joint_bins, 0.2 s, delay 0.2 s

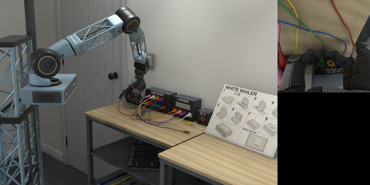R joints -26 63 36 88 -31 41 -75, 501 596 43, -16 12 -98, -80 57 20, 0, tips 0 -14 159, 30 105 171, 0 8 161, -30 102 172. Torso joints 657. Base. Camera 548 -1797 757, -1 97 -26, 100 1 1

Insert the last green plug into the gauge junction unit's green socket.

132 128 130 132 131 121 131 0 128 128 128 128 124 129 128 128 128 128 127 128 128 128 128 128
